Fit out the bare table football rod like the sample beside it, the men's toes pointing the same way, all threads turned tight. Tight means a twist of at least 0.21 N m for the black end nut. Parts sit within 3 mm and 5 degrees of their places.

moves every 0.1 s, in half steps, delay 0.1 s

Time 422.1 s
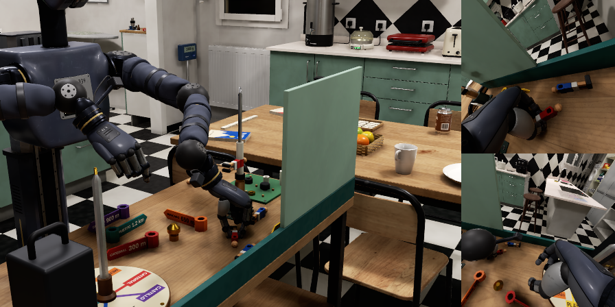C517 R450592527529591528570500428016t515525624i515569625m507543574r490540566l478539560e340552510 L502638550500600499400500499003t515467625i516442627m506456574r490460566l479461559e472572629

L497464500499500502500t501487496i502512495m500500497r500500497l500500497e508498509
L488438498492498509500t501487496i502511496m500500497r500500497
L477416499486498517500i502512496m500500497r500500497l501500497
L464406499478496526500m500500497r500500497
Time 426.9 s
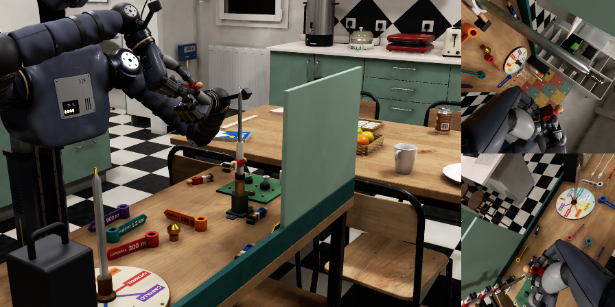C517 R475552573578552535491564424003t515533624i516558625m507544572r490540563l479539557e382528525 L471557577457433439506431572002t515466624i516444626m507455562r490457556l478458551e473613690

Rm500500497r500500497
Rm500500497r500500497l500500498
Lt501494498i501506498
Rm500500497r500501497l500500498 Lt501500500i500501500
Lt500501500i500498500
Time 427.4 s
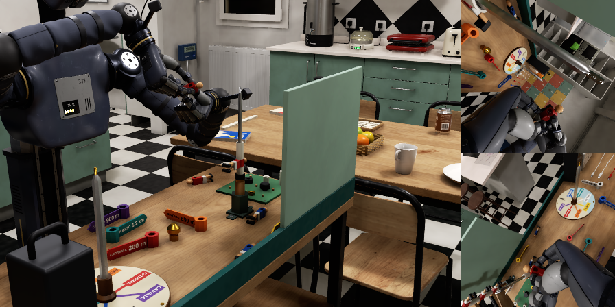C517 R475552573578552535491565424003t515533624i517558625m507544567r491540559l479540554e382528525 L471557577457433439506431572003t515467624i516443626m507455562r490457556l478458551e473613690

Rm500500497l500501498 Lt500502500i500497500
Rr499501499 Lt500503500i499496500
Lt500508500i499490500m500500502r500501502l500501501
Rt502511497m500501498r499501499l500501499 Lt500506500m500503504r500504504l501502505
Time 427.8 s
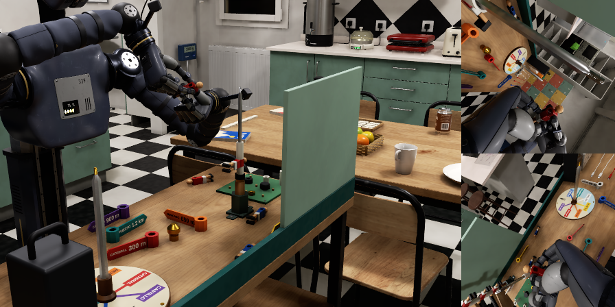C517 R475552573578552535491565424003t515533624i517558625m507544564r490541557l479541552e382528525 L471557577457433439506431572007t515469624i516440626m507455562r490457556l478458551e473613690

Lt500503500i499495499m500501505r500501505l500501504
Lm500501507r500501503l501502504
Lm500500506r500499504l501501504
L505508507m500499504l501501504
